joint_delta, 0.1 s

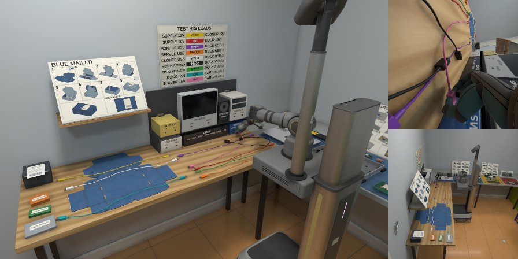R joints -14 92 -71 71 -49 -91 15, 609 -94 20, 57 -1 -82, 2 100 0, 5, tips 16 25 91, 15 47 93, 5 38 53. Torso joints 580. Base. Camera -615 1004 753, 78 -47 -40, -52 -85 -1

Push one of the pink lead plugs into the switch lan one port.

R511503502476501510507495t501513493i503488492m500500500 B500500500
